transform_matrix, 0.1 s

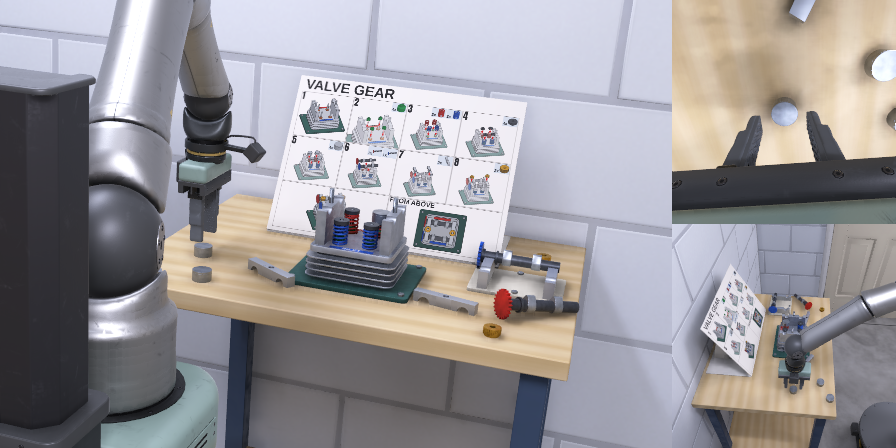R 621 141 45, 1 0 -100, -100 0 -1, 45. Camera -808 -461 545, 92 24 -29, 28 -96 8
matrix: 0.002 -1.000 0.006 0.621 -1.000 -0.002 -0.001 0.141 0.001 -0.006 -1.000 0.045; gripper: 0.045

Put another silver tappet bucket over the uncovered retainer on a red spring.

matrix: 0.002 -1.000 0.007 0.621 -1.000 -0.002 -0.001 0.140 0.001 -0.007 -1.000 0.024
